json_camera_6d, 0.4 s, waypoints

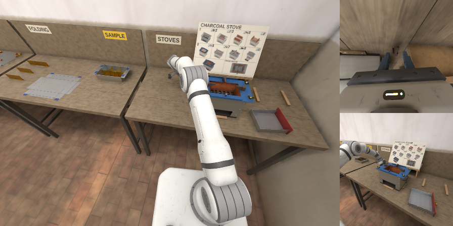R 152 -224 966, 57 44 69, -10 -80 59, 36. Base. Camera 674, 0 -62 -78
{"arm": {"position": [0.152, -0.224, 0.966], "rotation": [-0.816, 0.409, 0.408, -0.102, -0.797, 0.595], "gripper": 0.036}, "base": [0.000, 0.000, 0.000]}

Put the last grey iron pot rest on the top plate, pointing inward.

{"arm": {"position": [0.176, -0.204, 0.996], "rotation": [-0.822, 0.403, 0.402, -0.102, -0.799, 0.593], "gripper": 0.036}, "base": [0.000, 0.000, 0.000]}
